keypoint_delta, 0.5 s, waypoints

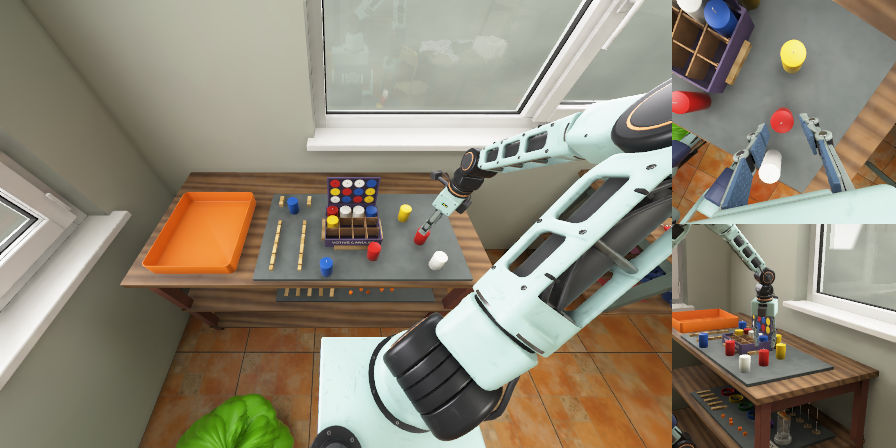R 327 616 486, -10 99 10, 70 0 71, 55. Base. Head 0 52. Camera 736, 0 78 62, 100 0 0

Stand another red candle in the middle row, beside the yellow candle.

R499524495500500499500500499
